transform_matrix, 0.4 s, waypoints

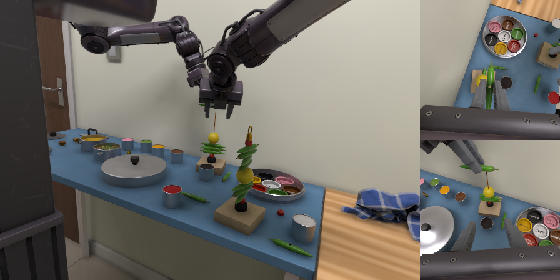R 383 -104 1064, 56 41 -72, 59 -81 0, 51. L 490 -3 1076, 17 -43 -88, -93 -38 0, 13. Base. Camera -233 -510 1188, 79 55 -27, 59 -81 7
right matrix: 0.581 0.590 0.560 0.383 0.428 -0.807 0.406 -0.104 0.692 0.004 -0.722 1.064; gripper: 0.051
left matrix: 0.334 -0.926 0.175 0.490 -0.818 -0.377 -0.434 -0.003 0.468 0.002 -0.884 1.076; gripper: 0.013
base: 0.000 0.000 0.000

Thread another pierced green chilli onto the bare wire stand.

right matrix: 0.583 0.600 0.548 0.383 0.436 -0.800 0.412 -0.103 0.686 -0.001 -0.728 1.065
left matrix: 0.335 -0.925 0.180 0.500 -0.816 -0.380 -0.435 -0.013 0.471 -0.001 -0.882 1.074; gripper: 0.011
base: 0.000 0.000 0.001
